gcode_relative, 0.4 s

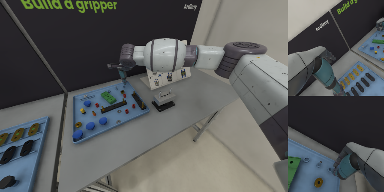R 844 -34 65, 6 1 -100, 99 13 6, 0, tips 21 44 153, 25 69 155, 8 54 86. L 506 548 356, 0 0 -100, -100 0 0, 119, tips 21 14 152, 30 -130 154, 6 -130 154. Base. Head -15 42. Camera 237 -21 446, 72 -19 -67, -26 -97 0

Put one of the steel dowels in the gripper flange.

T1 G91 G1 X-56.2 Y-47.5 Z41.5 A0.0 B-0.2 C5.7 S0.0
T1 M100 (middle) 0.0 0.0 -3.2
